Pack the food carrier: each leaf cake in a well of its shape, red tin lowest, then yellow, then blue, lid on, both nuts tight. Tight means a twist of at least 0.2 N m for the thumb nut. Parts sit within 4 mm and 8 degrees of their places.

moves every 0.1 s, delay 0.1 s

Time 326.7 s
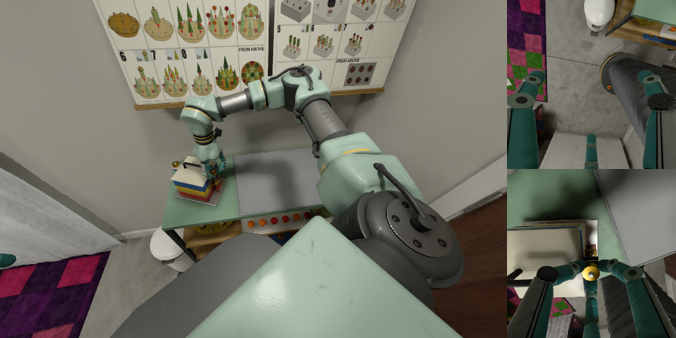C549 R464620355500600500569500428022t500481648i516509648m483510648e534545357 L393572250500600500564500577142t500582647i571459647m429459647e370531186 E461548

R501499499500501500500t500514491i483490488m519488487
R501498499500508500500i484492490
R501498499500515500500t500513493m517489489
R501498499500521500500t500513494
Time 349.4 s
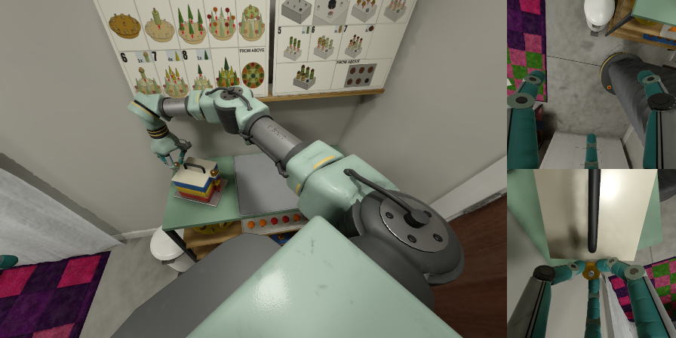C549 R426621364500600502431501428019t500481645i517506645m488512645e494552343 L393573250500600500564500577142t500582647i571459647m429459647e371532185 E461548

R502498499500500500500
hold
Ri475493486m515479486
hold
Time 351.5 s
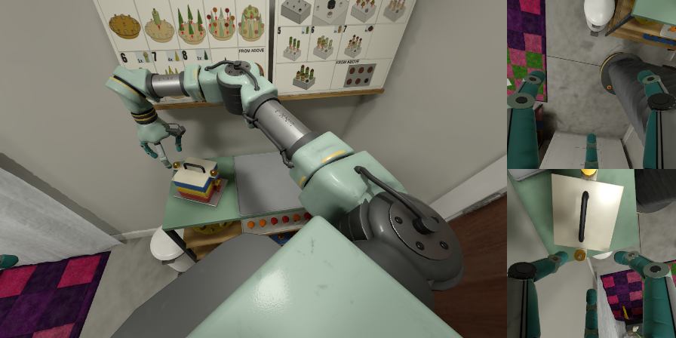C549 R427601356500600502441502419078t500452647i541523646m459524647e497539345 L393573250500600500564500577142t500582647i571459647m429459647e370532186 E461548

R503489492
hold
hold
hold
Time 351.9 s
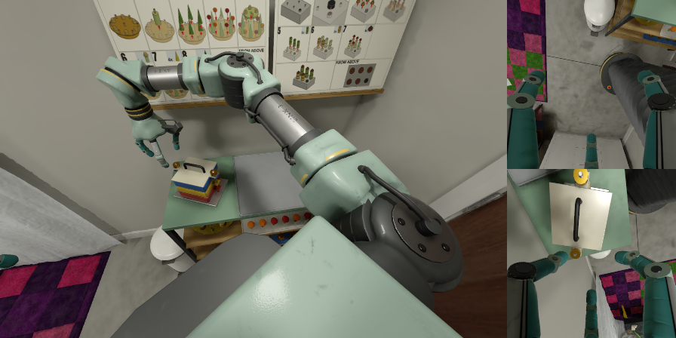C549 R427597353500600502441502419079t500452647i541524646m459524647e498536345 L393573250500600500564500577142t500582647i571459647m429459647e370532186 E461548

hold
hold
hold
hold
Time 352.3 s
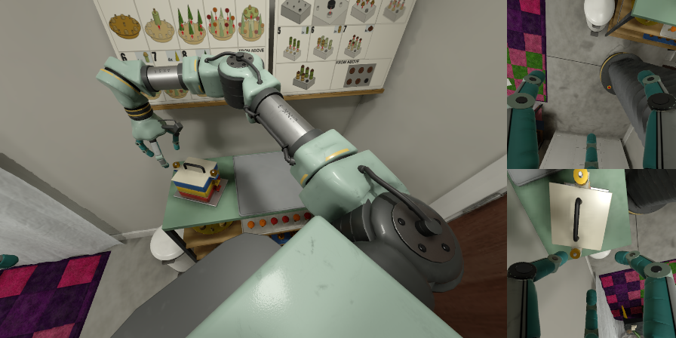C549 R427597353500600502441502419079t500452647i541524646m459524647e498536345 L393573250500600500564500577142t500582647i571459647m429459647e370532186 E461548

hold
hold
hold
hold
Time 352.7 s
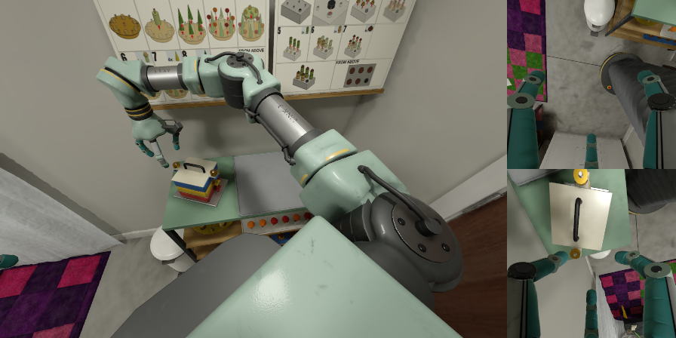C549 R427597353500600502441502419079t500452647i541524646m459524647e498536345 L393573250500600500564500577142t500582647i571459647m429459647e370532186 E461548

done
